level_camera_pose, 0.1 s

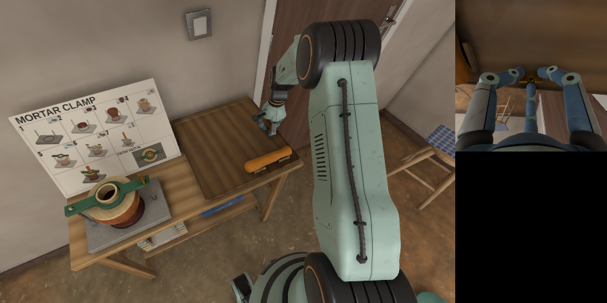R 175 676 593, 0 100 0, -4 0 100, 27, tips 0 -21 147, 18 11 146, -19 11 147. Base. Camera 706, 0 82 58, 100 0 0
R544669398500600500496500600027t500500500i500500500m500500500 B500500500

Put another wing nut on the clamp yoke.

R544670399500600500496500600027t500500499
